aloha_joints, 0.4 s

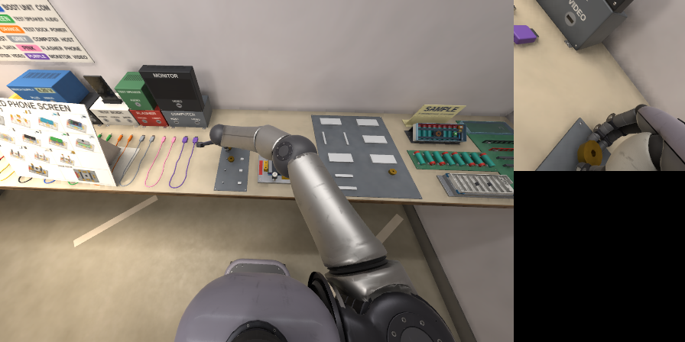R joints 94 -15 49 50 81 47 -100, 606 149 12, 0 0 -100, 100 0 0, 20, tips 13 23 104, 20 56 105, 5 55 105, -8 34 48. Torso joints 763. Base. Head 2 58. Camera 121 3 598, 53 2 -85, 4 -100 0
[1.644, -0.261, 0.848, 0.873, 1.414, 0.821, -1.738, 0.25, 0.013, 0.023, 0.104, 0.020, 0.056, 0.105, 0.005, 0.055, 0.105, -0.008, 0.034, 0.048, 0.763, 0.000, 0.000, 0.000, 0.043, 1.010]

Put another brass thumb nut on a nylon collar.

[1.793, -0.165, 0.886, 1.071, 1.430, 0.847, -1.719, 0.07, 0.014, 0.038, 0.100, 0.019, 0.049, 0.103, 0.005, 0.047, 0.102, -0.008, 0.035, 0.047, 0.764, 0.000, 0.000, 0.000, 0.043, 1.010]
